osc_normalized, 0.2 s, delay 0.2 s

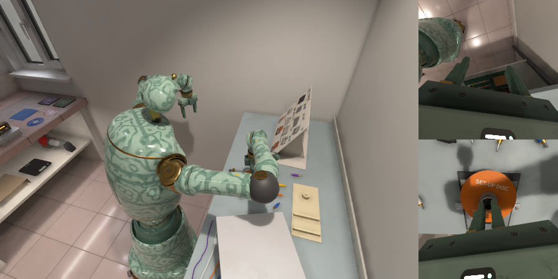R 459 -251 75, 0 -1 -100, -51 -86 1, 13. L 392 312 133, 1 0 -100, 97 24 1, 72. Base. Camera -6 -783 857, 33 70 -63, 88 -47 -5

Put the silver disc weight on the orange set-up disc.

[-0.001, 0.000, -0.015, 0.000, 0.000, 0.000, 0.84, 0.000, 0.000, 0.000, 0.000, 0.000, 0.000, -0.31, 0.000, 0.000, 0.000]
